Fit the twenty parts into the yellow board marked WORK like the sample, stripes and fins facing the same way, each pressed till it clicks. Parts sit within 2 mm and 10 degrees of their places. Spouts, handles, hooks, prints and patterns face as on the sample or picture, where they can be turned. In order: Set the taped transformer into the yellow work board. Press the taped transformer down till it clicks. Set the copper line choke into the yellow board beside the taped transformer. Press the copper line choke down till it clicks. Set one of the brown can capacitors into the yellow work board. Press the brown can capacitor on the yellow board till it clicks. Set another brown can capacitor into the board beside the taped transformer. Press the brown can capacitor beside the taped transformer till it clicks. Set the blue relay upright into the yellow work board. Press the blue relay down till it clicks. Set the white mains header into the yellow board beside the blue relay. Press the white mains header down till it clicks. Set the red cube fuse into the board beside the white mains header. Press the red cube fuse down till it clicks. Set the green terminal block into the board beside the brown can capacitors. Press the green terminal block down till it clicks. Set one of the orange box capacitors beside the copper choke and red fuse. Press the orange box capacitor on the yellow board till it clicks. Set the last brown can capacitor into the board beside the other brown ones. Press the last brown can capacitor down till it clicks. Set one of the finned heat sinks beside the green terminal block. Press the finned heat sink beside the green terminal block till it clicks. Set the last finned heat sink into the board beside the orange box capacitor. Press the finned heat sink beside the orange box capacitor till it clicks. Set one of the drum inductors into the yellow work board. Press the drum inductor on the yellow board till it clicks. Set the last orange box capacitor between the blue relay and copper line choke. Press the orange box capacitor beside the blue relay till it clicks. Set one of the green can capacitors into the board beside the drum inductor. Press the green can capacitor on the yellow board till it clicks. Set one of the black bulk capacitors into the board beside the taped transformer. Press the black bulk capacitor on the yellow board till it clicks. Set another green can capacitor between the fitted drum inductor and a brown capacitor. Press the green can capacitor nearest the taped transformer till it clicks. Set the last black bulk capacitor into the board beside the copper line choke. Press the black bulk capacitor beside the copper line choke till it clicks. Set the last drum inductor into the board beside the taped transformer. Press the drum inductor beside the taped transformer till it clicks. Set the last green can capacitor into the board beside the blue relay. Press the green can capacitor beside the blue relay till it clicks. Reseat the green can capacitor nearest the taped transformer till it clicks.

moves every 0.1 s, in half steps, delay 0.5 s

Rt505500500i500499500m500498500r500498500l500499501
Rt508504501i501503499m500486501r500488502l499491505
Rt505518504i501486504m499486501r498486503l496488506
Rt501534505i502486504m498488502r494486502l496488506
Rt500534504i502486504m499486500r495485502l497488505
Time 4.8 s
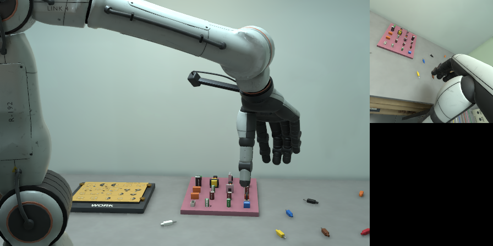C513 R540582475501600500548500588136t521485675i530648677m506649678r482650673l460647646e429495429

Rt501527501i501486503m501486500r497486501l497487504
Rt501517499i499486502m502486499r500486500l498487504
Rt501511498i499486502m502486498r501486500l498487503
Rt501508498i499488501m501486498r501486499l499487502
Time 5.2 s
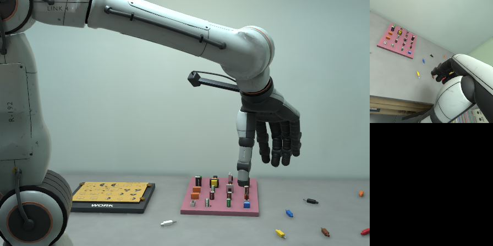C513 R540582475501600500548500588114t527501679i531638680m505635679r480636675l457635652e429495429

Rt501507498i500491500m500487497r501486499l499487502
Rt501507498i500496500m500487497r502487498l501487501
Ri500496500m500487496r502487497l502488501
Ri499494500m500487496r502487497l504488500
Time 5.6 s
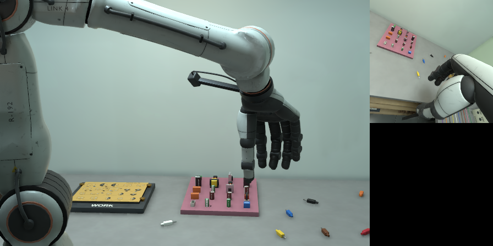C513 R540582475501600500548500588068t528531680i531622683m506618678r477618676l454619657e429495429

Ri499495500m500488495r502487496l504489499
Rm500488495r502487496l505489499 B501499505
Ri500499499m500488494r502488495l505489498 B503496518
R500500500m501489494r501488495l505489498 B505493535
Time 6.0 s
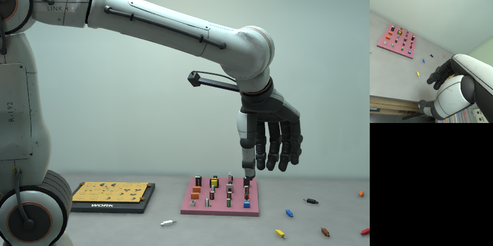C513 R540582475501600500548500588046t530539677i531613683m506600674r479600674l454602659e429495429

Ri500498499m501489493r501488494l504489497 B507490549
Ri500494499m500489493r501489494l504489497 B509488559
Ri500493499m500490493r502489494l504489496 B511487566
Ri500494499m500490492r502489493l504490496 B511488565
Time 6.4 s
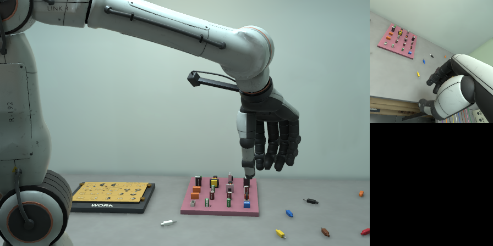C513 R539582478501600500546500589035t530540677i530608683m506584668r482583669l460588658e430495429

Ri500496499m500491492r502490493l504490495 B510488562
Ri500496499m500491492r501490492l504490495 B507490551
Rm500492491r501490492l504491495 B505493537
Ri500497498m500492491r501491492l504491494 B503496521
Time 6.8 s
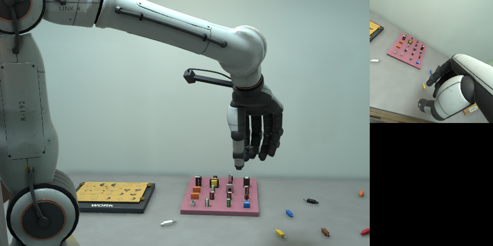C513 R534582498501600500530500595025t530540677i530602682m507570659r483569661l465574654e433495431

Ri500497499m500492491r501491491l504491494
Ri500497498m500493491r501492491l505492493
Ri500497499m501493491r501492491l505492493
Rm501494490r501493491l505492493
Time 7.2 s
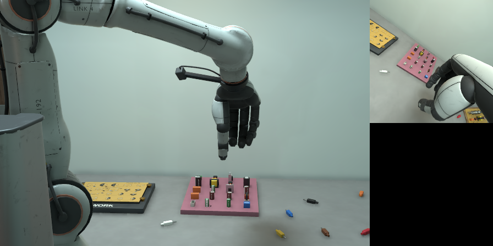C513 R525582515501600500515500599016t530540677i530597681m507559648r485556651l469561648e437495433

Rm500494490r501493490l505494493
Rm500495490r501493490l505496494
Rm500495490r501494490l505498496
Rm500496490r501494490l505499496
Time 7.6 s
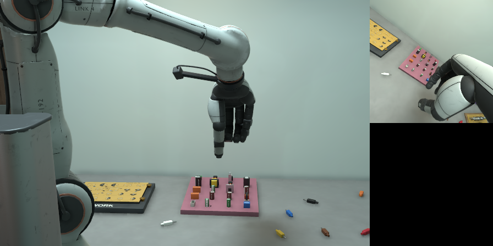C513 R524582516501600500514500599009t530540677i530593678m507549637r487545641l472550640e437495433

Rm500497492r501495491l504499496
Rm500499494r500497492
R500500506m500501495r500499494l504500497
R500502518m500501496r500499495l504500497
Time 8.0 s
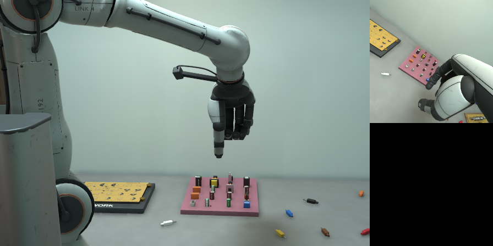C513 R524582516501600500514500599006t530540677i530592678m508542624r488537630l473542632e437495433

R498506535500500497500m500502496r500500495l505500497
R498512551500500494500m500502496r500500495l504501497
R498514569500498494500m500502496r499500496l504501497
R498516585499498493500m500502496r499500496l504501497
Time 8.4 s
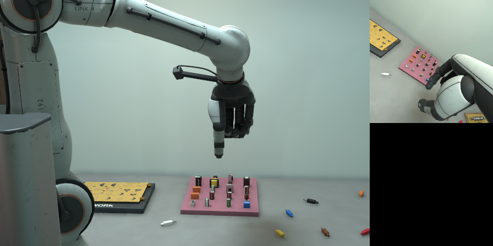C513 R524582516501600500514500599005t530540677i530592678m508540614r489533620l474540627e437495433

R499518595501498492500m500502496r499501496l504500496
R497520599502498490500m500502496r500501496l504500496
R497520599502500490500m500502497r500501496l504500496
R497518602504500492500m500502497r500501496l504500496
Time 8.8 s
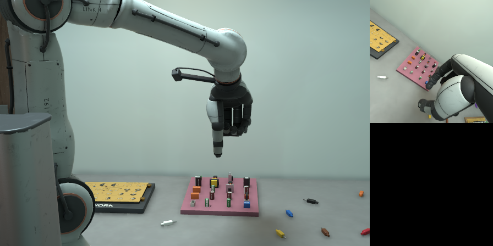C513 R524584527503600499513500599006t530540677i530592678m508543609r489534615l474539623e442494436

R496518605505498491500m500502497r499501496l504500496
R497520602504498489500m500502497r499501496l504500496
R497520602504498489500m500502497r499501496l504501496
R498518601504498492500m500502497r499502497l504501496
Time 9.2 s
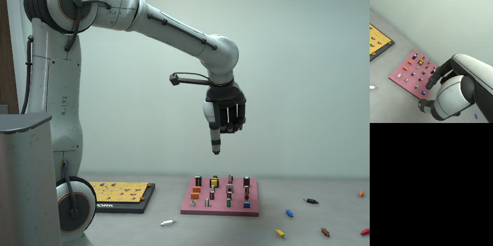C513 R524589548509600498512501599007t530540677i530592678m508545604r489535610l474538619e450496446

R498520603504498492500m500503497r499502497l504501496
R498522603504500489500m500503497r499502497l504500496
R497522599504500489500m500503497r499502497l504500495
R497522593504498492500m500503497r499502497
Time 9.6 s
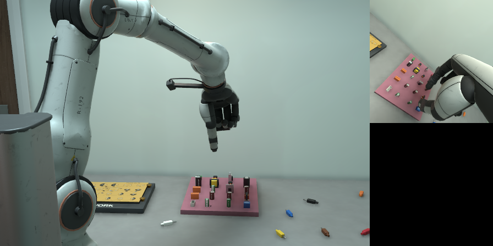C513 R524593571515599499511500599008t530540677i530592678m508548600r489536605l474538614e457499459

R498526582505498493500m500503497r499502497l503501496
R498528572505498493500m500503497r499502497l503501496
R499528558505498493500m500503497r499502497l503501496
R499526543503500495500m500503498r500502497l503501496
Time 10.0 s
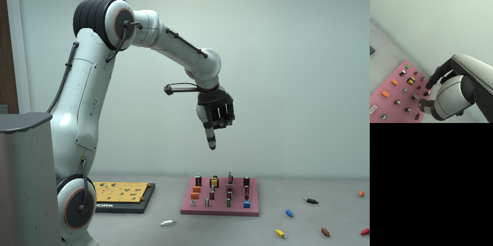C513 R524598594521598499511499599010t530540677i530592678m508552596r488539600l474538610e462507475

R499524527502500496500r500502497l503501496
R500520513r499502497l503501496
R501512504r499503497l503501496
Rl503501496
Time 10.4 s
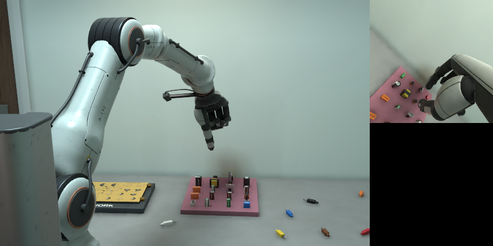C513 R524604610525597500509498600012t530540677i530592678m508556592r488541595l474538606e465516487

R500500497r499503498l503501496
Rr499503498l502501496
Rr499503498l502501496
Rr499503498l502501496
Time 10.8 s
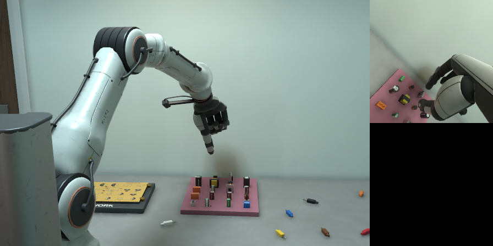C513 R524609614526596500509498600013t530540677i530592678m508557591r488544591l474539601e466519491

Rr499503498l502502496
R497496497r499503498
Rr499503498l502502497
Rr499503498l502502496
hold
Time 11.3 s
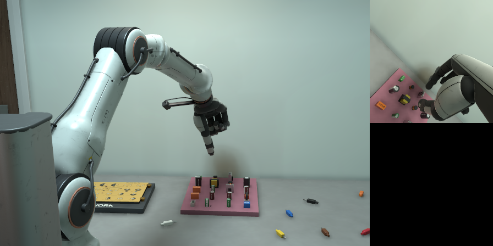C513 R524609614526596500509497600013t530540677i530592678m508557591r487549587l474541596e466519491

Rr500501499l501502496
Rl501501498
R502508499
R503522497l502501498
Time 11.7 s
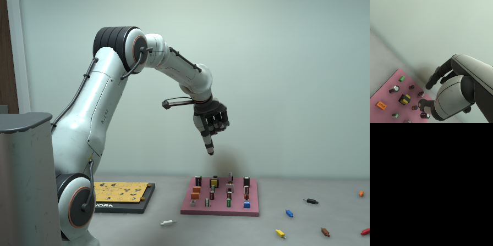C513 R524609614526596500509497600013t530540677i530592678m508557591r486553584l474543591e466519490

R505542496
R506552498
R506558498l501501498
R503558497502502499500
R503550497
R503540497l501501498
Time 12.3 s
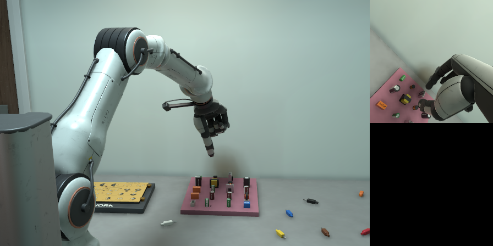C513 R524613614526596500509497600013t530540677i530592678m508557591r486554583l473544589e467520492

R503526497
R500518497
R499508498l501501499
Rl501501499
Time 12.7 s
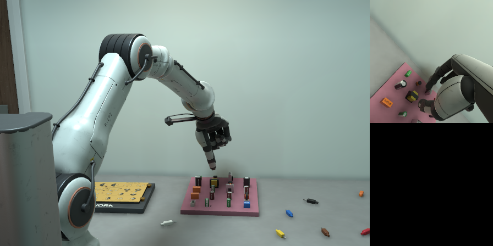C513 R526626614527596500510497599013t530540677i530592678m508557591r486554583l473545587e469524495

Rl501501499
Rl501501498
R500500500
R501506504
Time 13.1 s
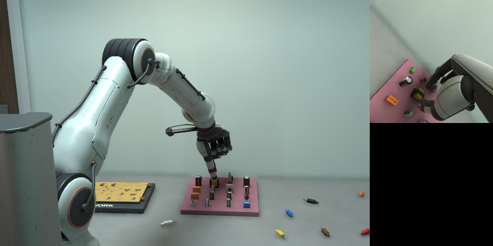C513 R526632613527596500510497599013t530540677i530592678m508557591r486554583l472546586e469526496

R501512507501500502500l501501499
R500522506
R500528500l501501499
R499524498l501501499
R499514498
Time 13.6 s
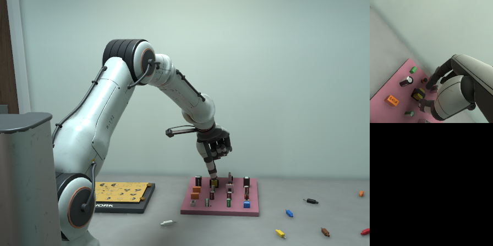C513 R527632614527596500510497599013t530540677i530592678m508557591r486554583l472547584e470526497

R499506498l501501499
Rl501501499
Rl501501499
Rl501501499
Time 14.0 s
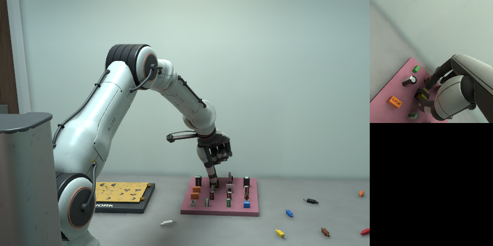C513 R527638615526597501510497599013t530540677i530592678m508557591r486554583l471548583e471529498

Rt500504500i500498500l501501499
Rl501501499
Ri500498500l501501499
Ri500498500l501501499
Ri500498500l501501499
Ri500498500l501501499
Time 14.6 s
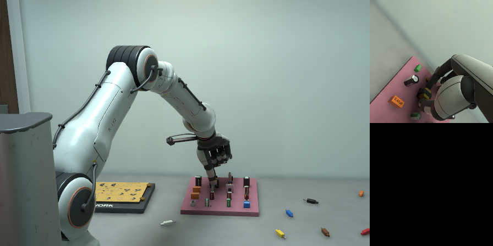C513 R526639615526597501510496599013t530540677i530592678m508557591r486554583l471549582e471529499

Ri501498500
Rl501501499
Rt501501500i501498500
hold
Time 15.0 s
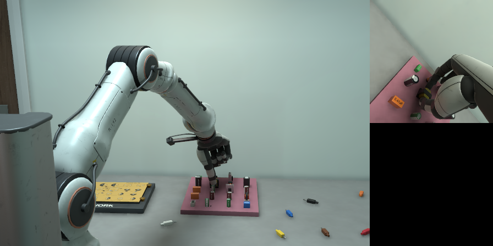C513 R526639615526596501510496599009t530543677i530590678m508557591r486554583l471550581e471529499

Rl500501499
hold
Rt501502501
Rt501502500l501501499
R499496498
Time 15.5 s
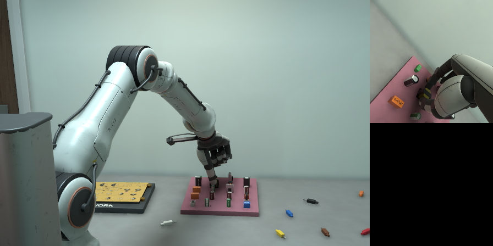C513 R527639615526596501510496599008t530544677i532589679m508557591r486554583l471551579e471529499

R499490498t501500500
R499480498t501498500l500501499
R502472499
R502474499t497501499
R499484498
Rt498502499i500499500
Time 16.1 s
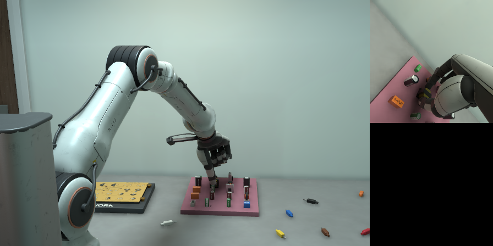C513 R526639615526597501510496599008t531544678i532589679m508557591r486554583l470553578e471529499

R499498498
hold
hold
hold
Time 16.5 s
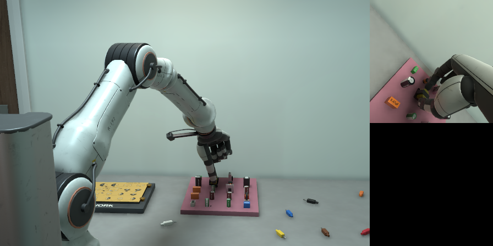C513 R527634615526596501510496599008t530543677i531588679m508557591r486554583l470553577e470527497

hold
hold
hold
hold
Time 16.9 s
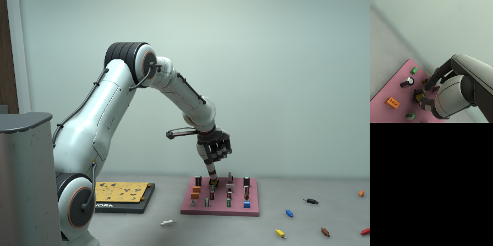C513 R526634615526597501510496599006t529544677i531587679m508557591r486554583l470553577e470527497

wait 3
R505488496494500508500
R510476494487502516500
R515470493482502523500
R518472490478502529500
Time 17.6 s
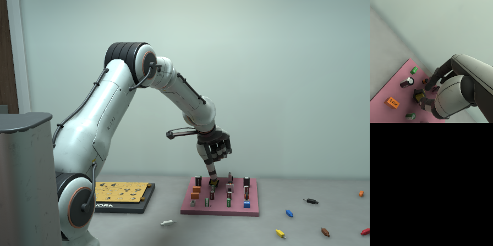C513 R526634615526597501510496599006t529544677i531587679m508557591r486554583l470553577e470527497

R518478490478504529500
R515486493481504524500
R509492492486502517500
R503498495
